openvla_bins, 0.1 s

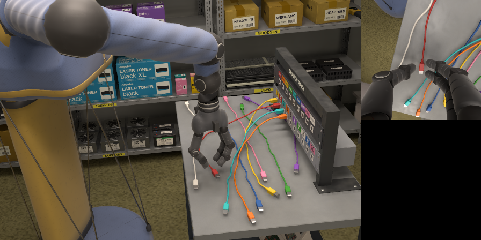R 97 122 1305, 8 88 47, 93 -24 29, 23, tips 0 -23 177, 15 22 178, -15 22 178. Base. Camera 802, -7 -87 -49

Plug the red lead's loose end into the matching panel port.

128 130 130 128 128 128 37 128 128 128 128 128 128 128 128 128 128 128 128
